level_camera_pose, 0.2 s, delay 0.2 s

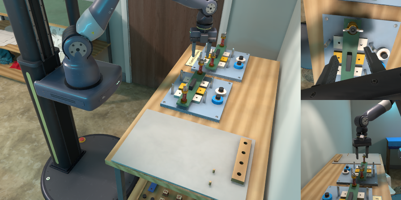R 234 579 1079, 1 100 0, 100 -1 -3, 54. Base. Camera 1531, 0 62 79, 100 -1 0
R558645520501600500600499497054 B500500500

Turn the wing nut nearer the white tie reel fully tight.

R562649528501600500577499564054
